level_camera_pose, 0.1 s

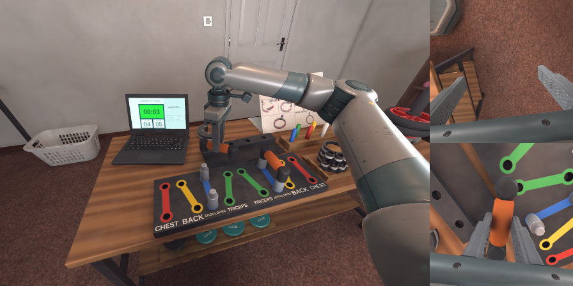R 13 372 491, 0 100 0, -37 0 -93, 33. L -641 278 95, 0 100 0, -96 0 -27, 128. Base. Head -15 36. Camera 501, 0 59 81, 100 0 0
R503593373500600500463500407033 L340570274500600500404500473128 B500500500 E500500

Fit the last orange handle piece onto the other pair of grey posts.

R501590366500600500446500416023 L340569274500600500404500473128
